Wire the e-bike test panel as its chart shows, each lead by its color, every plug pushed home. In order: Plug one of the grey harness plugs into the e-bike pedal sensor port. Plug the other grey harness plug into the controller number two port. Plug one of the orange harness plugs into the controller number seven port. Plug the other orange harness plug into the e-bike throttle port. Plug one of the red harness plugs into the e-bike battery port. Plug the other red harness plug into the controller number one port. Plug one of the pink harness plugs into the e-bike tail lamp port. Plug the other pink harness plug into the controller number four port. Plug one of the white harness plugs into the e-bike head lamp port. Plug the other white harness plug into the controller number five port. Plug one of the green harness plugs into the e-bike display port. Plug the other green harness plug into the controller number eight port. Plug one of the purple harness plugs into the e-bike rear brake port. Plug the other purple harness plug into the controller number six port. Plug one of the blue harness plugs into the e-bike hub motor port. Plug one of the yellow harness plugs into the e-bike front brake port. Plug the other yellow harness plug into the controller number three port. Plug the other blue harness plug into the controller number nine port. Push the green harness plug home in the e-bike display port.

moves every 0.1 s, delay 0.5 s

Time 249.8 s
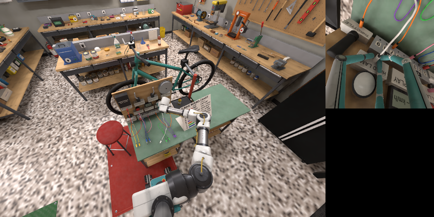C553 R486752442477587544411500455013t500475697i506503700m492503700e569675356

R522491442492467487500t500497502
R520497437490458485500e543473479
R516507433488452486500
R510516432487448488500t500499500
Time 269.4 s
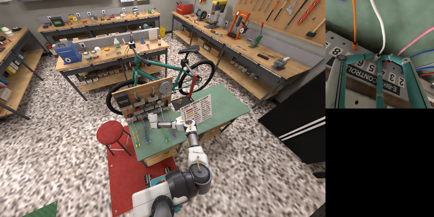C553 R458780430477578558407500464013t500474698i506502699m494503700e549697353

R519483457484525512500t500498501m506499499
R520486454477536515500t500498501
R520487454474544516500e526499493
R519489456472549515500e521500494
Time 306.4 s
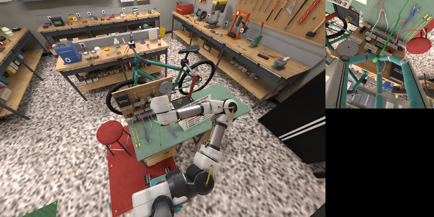C553 R483656373481579558405500469005t500480698i504501700m496501700e582623346

hold
hold
hold
hold
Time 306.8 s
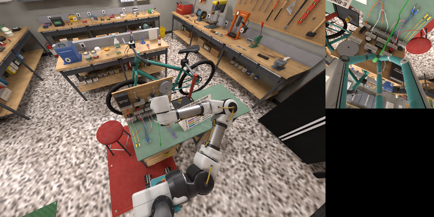C553 R483656373481579558405500469005t500480698i504501700m496501700e582623346

hold
hold
hold
hold
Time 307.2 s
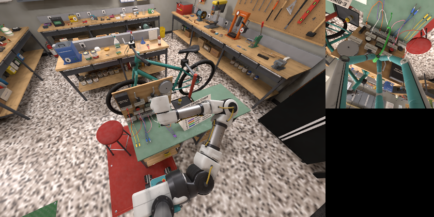C553 R483656373481579558405500469005t500480698i504501700m496501700e582623346

hold
hold
hold
hold
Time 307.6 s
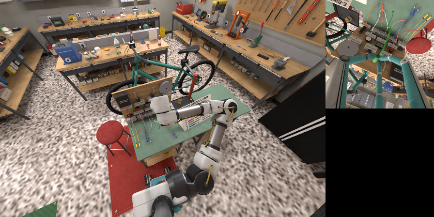C553 R483656373481579558405500469005t500480698i504501700m496501700e582623346

hold
R497508503499499500500
R496517505498499499500
R494529508497500499500
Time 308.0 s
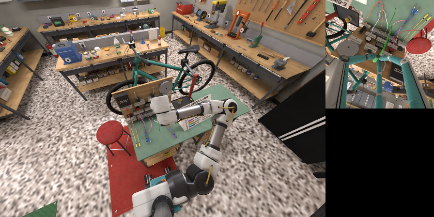C553 R483656373481579558405500469005t500480698i504501700m496501700e582623346

R493537511496500499500
R492542512495500499500e506512501
R492544513495500499500e506513501
R492544514496500498500e505513502
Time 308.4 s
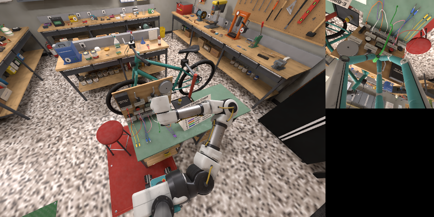C553 R482659373481580557405500469005t500480698i504501700m496501700e582625347

R490546516496499499500e504518503
R488549521498497500500e505523503
R486554527500496501500e507528503
R485558531502495501500e506530503
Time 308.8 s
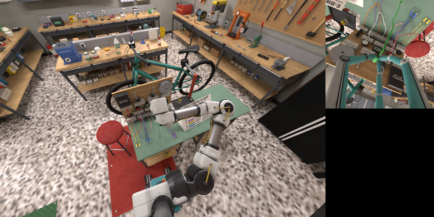C553 R481672376483583553405500469005t500480698i504501700m496501700e581630349

R484560533503494501500t500513496i480490490m521490490e506530502
R484562533504494501500t500515496i478488489m523488489
R487564532504495501500t500516495i476487488m525487487
R491568530504498502500t500517494i475487486m526486486
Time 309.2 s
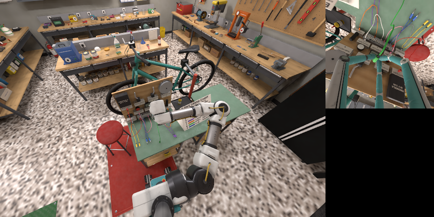C553 R477690384482585550406500466005t500480698i504501700m496501700e579639352

R494571529504500502500i475487487
R494572528504501502500t500517495e503537498
R491569529504501502500e500535498
R485564531504501502500e493531500
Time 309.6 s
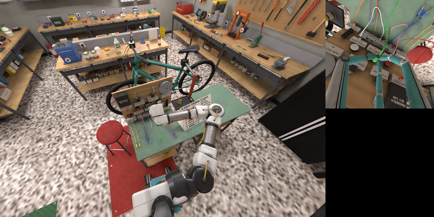C553 R473708393478583552408500461005t500481698i504501700m496501700e577650354

R481558533504501502500
R480547533503501501500
R481534532503501501500
R483523530
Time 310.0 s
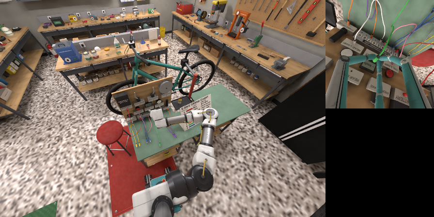C553 R470732403477580555408500461005t500481698i503501699m496501700e574664355

R485516529
R487511526t500511497i482490492m520490491
R490507522
R493504514
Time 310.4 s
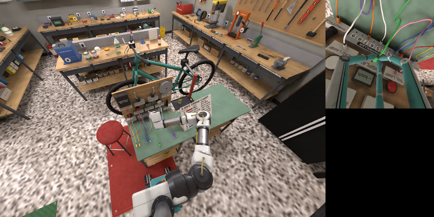C553 R465748414476578558407500463005t500481698i503501699m496501700e566674357

Ri482490491
hold
R498502502
hold
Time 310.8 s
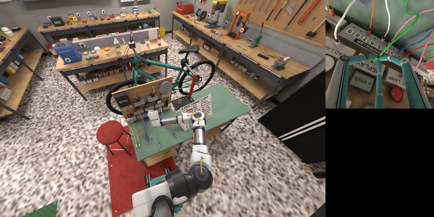C553 R461752423476577559407500463005t500481698i504501700m496501700e560676358

hold
hold
hold
R499503502
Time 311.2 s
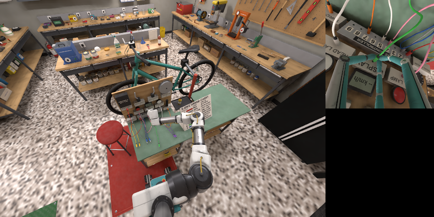C553 R460752424476577559407500463005t500481698i504501700m496501700e559677358

hold
R500503502
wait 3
R498503505499497499500t500513496i479489490m522489489
R497503508498494498500t500515496i478488489m524488488
R497503510m524487488
R496502510498497499500i477487488
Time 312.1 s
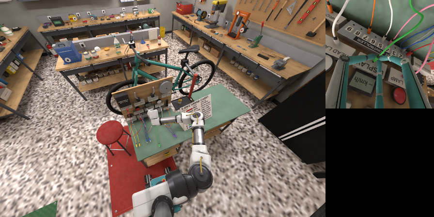C553 R460752425476577559407500463005t500481698i504501700m496501700e560677358

R496502509499499500500t500515495e508491500
R496501509
R496502509t500516495i476487488m526487487
R495502510t500518494i473485485m528485485
